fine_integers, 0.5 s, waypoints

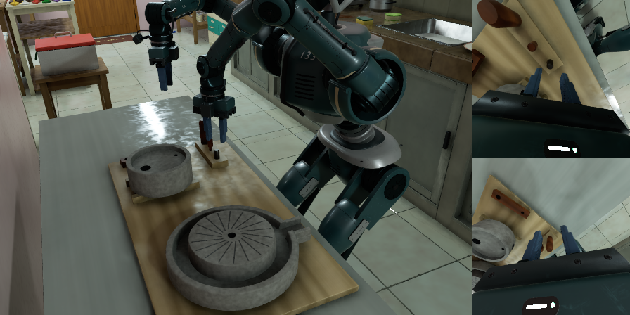R 417 -272 214, 0 1 -100, -56 -83 -1, 37. L 340 -63 107, -1 1 -100, -63 78 2, 36. Base. Camera 702 971 637, -33 -81 -48, -92 39 -3
41741,-27240,21445,-29933,9248,48,3748,33951,-6252,10733,10508,-29585,-252,3638,0,0,0

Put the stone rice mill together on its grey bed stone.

41719,-27539,21209,-29870,9477,24,3748,33714,-6857,10111,10655,-29480,-100,3638,-14,-13,0
